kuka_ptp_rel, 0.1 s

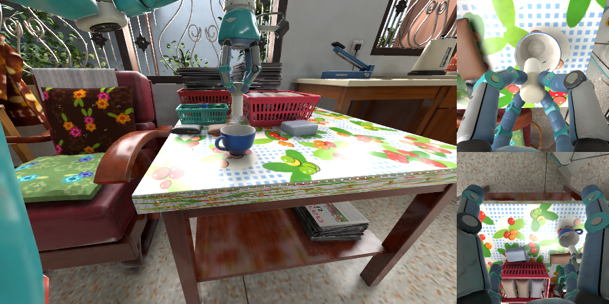R joints 135 34 -78 82 124 -98 -11, 419 5 328, 0 0 -100, 0 100 0, 126, tips 0 -73 123, 72 0 123, 0 72 123, -72 0 123. L joints 84 70 -52 113 98 -101 152, 458 264 157, -1 -1 -100, -1 -100 1, 22, tips 0 17 123, 18 0 122, 0 -18 123, -17 0 122. Torso joints 184. Camera 154 56 179, 71 55 -45, 61 -79 0

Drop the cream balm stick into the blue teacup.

L: PTP_REL {A1 0.06, A2 -0.37, A3 -0.11, A4 0.24, A5 -0.10, A6 0.05, A7 0.56}
L: GRIP(6.9)
